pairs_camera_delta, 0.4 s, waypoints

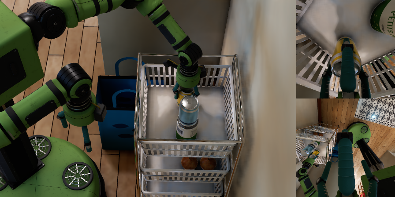R -165 88 1311, 1 56 83, -73 57 -38, 102. L 141 -17 1828, 1 57 82, -21 81 -55, 65. Camera 2240, -1 -56 -83

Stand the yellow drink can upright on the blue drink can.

R: position x=+0 y=+0 z=+0 | L: position x=-1 y=-20 z=-30 rotation rx=+0.0 ry=+0.0 rz=+0.0 grip=-10
